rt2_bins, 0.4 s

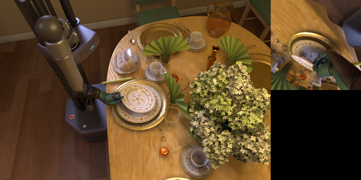R 464 -36 118, 65 76 -9, -5 -7 -100, 1, tips 16 47 122, 21 62 125, 4 64 124, -13 61 120, -27 60 109. Camera 940 -434 1080, -38 41 -83, 80 60 -7

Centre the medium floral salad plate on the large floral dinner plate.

0 128 127 102 108 144 129 255 128 128 128 128 128 128 128 128 128 128 128 128 128 128 128
